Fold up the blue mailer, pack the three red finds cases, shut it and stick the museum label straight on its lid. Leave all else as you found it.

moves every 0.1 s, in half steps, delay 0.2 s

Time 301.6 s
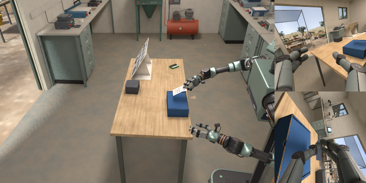C534 R582741618422515440476403507000t500495645i512507646m488507646e703708643 L572732499424500565563527573065t500542645i512460647m488459646e690742434

hold
R500498497
hold
hold
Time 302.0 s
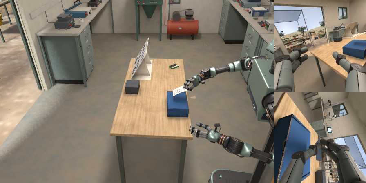C534 R582741618422515440476403507000t500495645i512507646m488507646e703708643 L572732499424500565563527573065t500542645i512460647m488459646e690742434

Rt500511494m500491496
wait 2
R488516502
R475536505
R475538505
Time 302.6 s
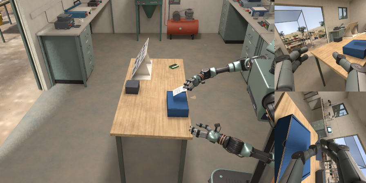C534 R582741618422515440476403506000t500495645i512507646m488507646e702712641 L572731499424500565563527573065t500542645i512460647m488459646e690742434

R481532502
R490524500
R496520498
R502516499500500497500
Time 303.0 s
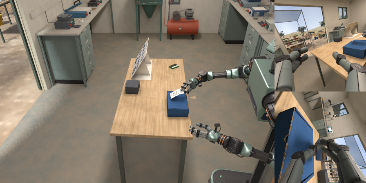C534 R577750619422515440477403507000t500495645i512507646m488507646e697724633 L572732499424500565563527573065t500542645i512460647m488459646e690742434

R504518499499500493500
R509518498499502483500
R509516498498502473500
R507512496499500470500
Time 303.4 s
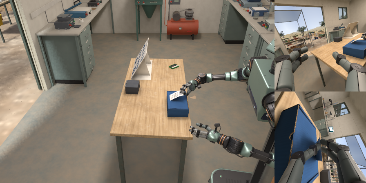C534 R577754619422518440473404507000t500495645i512507646m488507646e696726632 L572732499424500565563527573065t500542645i512460647m488459646e690742434

R504510499497500471500
R502512499496500470500
R500510497497498468500
R499508498499498470500
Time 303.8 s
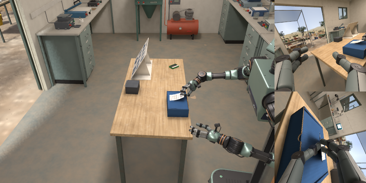C534 R578759619429535439449414510000t500495645i512507646m488507646e695724634 L572732499424500565563527573065t500542645i512460647m488459646e690742434

R499508498498500473500
R499504498499502483500
hold
hold
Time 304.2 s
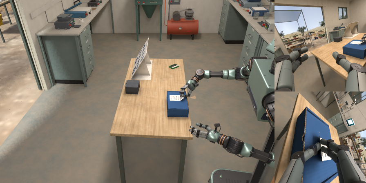C534 R578761619436547439434425511000t500495645i512507646m488508646e691725634 L572732499424500565563527573065t500542645i512460647m488459646e690742434

R502500499
Rt500508497i500493497m500493497
R500498500501500494500t500503499i500498499m500497499
R497494500500500487500t500499500i500501500m500501500
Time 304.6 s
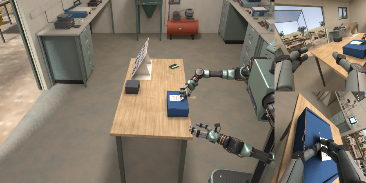C534 R578761619437547439434426511000t500495645i512507646m488508646e691725633 L572732499424500565563527573065t500542645i512460647m488459646e690742434

R494492499499500483500t500498500i500502500m500502500
R494494499498500478500t500497500i500504500m500503500
R494494499498500473500t500495500i500505500m500504500
R492496499497500468500t500484500i500512500m500512500
